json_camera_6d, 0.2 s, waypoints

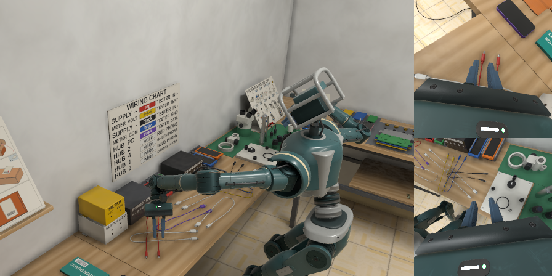R 414 -77 2150, -70 67 26, -7 -42 90, 26. L -188 380 1581, 5 95 -30, -99 1 -12, 20. Base. Camera 1087, 4 -90 -43
{"right": {"position": [0.414, -0.077, 2.150], "rotation": [-0.714, -0.611, -0.341, -0.070, -0.423, 0.904], "gripper": 0.026}, "left": {"position": [-0.188, 0.380, 1.581], "rotation": [0.107, -0.300, -0.948, -0.993, 0.014, -0.117], "gripper": 0.020}, "base": [0.000, 0.000, 0.000]}

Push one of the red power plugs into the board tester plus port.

{"right": {"position": [0.414, -0.077, 2.150], "rotation": [-0.714, -0.611, -0.341, -0.070, -0.423, 0.903], "gripper": 0.026}, "left": {"position": [-0.191, 0.383, 1.581], "rotation": [0.103, -0.300, -0.949, -0.994, 0.012, -0.111], "gripper": 0.020}, "base": [0.000, 0.000, 0.000]}
